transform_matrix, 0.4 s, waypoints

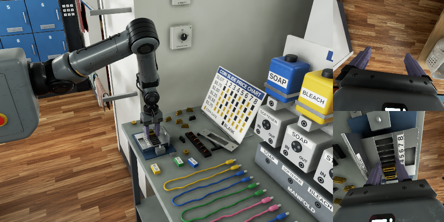R 74 -599 44, -1 0 -100, -4 100 0, 40. L 579 58 34, 0 0 -100, 0 100 0, 94. Base. Camera -916 -289 786, 80 -31 -51, -37 -93 -1
right matrix: -0.999 -0.043 -0.008 0.074 -0.043 0.999 -0.002 -0.599 0.008 -0.002 -1.000 0.044; gripper: 0.040
left matrix: -1.000 0.000 0.000 0.579 0.000 1.000 0.000 0.058 0.000 0.000 -1.000 0.034; gripper: 0.094
base: 0.000 0.000 0.000

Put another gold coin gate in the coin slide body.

right matrix: -1.000 -0.004 -0.008 0.076 -0.004 1.000 -0.003 -0.605 0.008 -0.003 -1.000 0.079
